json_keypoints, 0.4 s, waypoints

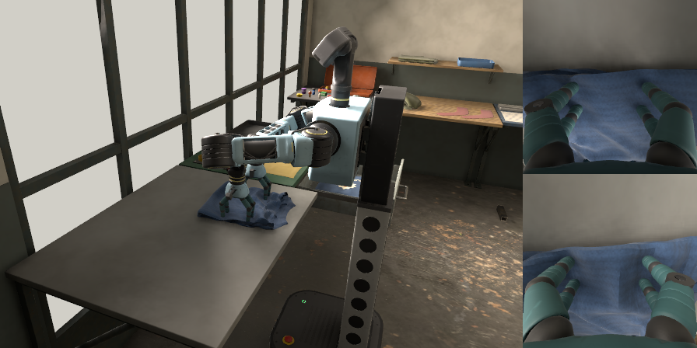R 379 -101 763, 0 0 -100, -100 -1 0, 90, tips 19 -55 131, 19 51 131, -19 52 132, -19 -54 131. L 375 94 764, 0 0 -100, 100 2 0, 84, tips 19 51 131, 19 -50 131, -19 -49 132, -19 49 131. Base. Camera -151 1304 1512, 31 -86 -40, -94 -35 3
{"right": {"points": [379.1, -100.2, 882.7, 434.2, -99.9, 762.7, 324.0, -101.4, 762.7], "thumb": [18.7, -55.1, 130.8], "index": [18.6, 51.3, 131.3], "middle": [-18.6, 51.8, 131.8], "ring": [-18.6, -53.9, 131.4]}, "left": {"points": [375.5, 94.3, 883.7, 427.0, 95.5, 763.5, 322.9, 93.0, 764.0], "thumb": [18.8, 50.8, 131.5], "index": [18.6, -49.6, 130.8], "middle": [-18.6, -49.2, 131.5], "ring": [-18.6, 48.6, 131.1]}, "base": [0.0, 0.0, 0.000]}

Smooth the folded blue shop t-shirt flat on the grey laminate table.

{"right": {"points": [371.6, -100.1, 880.3, 425.8, -101.6, 759.9, 315.7, -98.1, 760.7], "thumb": [18.7, -54.5, 130.9], "index": [18.6, 52.2, 131.8], "middle": [-18.6, 51.2, 132.1], "ring": [-18.6, -52.4, 131.6]}, "left": {"points": [377.2, 96.0, 882.0, 428.4, 94.6, 761.7, 324.6, 97.4, 762.3], "thumb": [18.8, 50.9, 131.5], "index": [18.6, -49.1, 131.0], "middle": [-18.6, -47.9, 131.6], "ring": [-18.6, 49.1, 131.1]}}
